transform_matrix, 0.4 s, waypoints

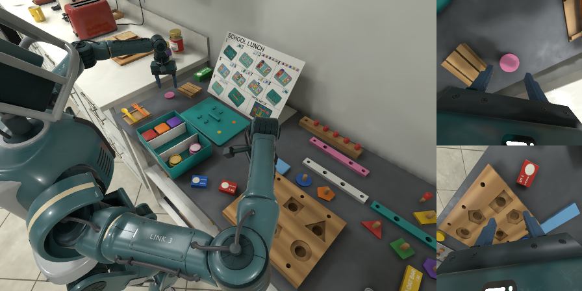R 461 -296 130, 0 1 -100, 42 91 1, 58. L 550 410 65, 0 1 -100, -78 62 1, 67. Base. Camera 139 -553 730, 40 54 -74, 79 -62 -3
right matrix: -0.909 0.417 0.001 0.461 0.417 0.909 0.008 -0.296 0.003 0.007 -1.000 0.130; gripper: 0.058
left matrix: -0.624 -0.781 -0.002 0.550 -0.781 0.624 0.006 0.410 -0.004 0.006 -1.000 0.065; gripper: 0.067
base: 0.000 0.000 0.000

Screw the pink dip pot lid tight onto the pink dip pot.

right matrix: -0.910 0.415 0.002 0.461 0.415 0.910 0.008 -0.296 0.002 0.008 -1.000 0.130
left matrix: -0.625 -0.781 -0.001 0.547 -0.781 0.625 0.007 0.406 -0.005 0.006 -1.000 0.013
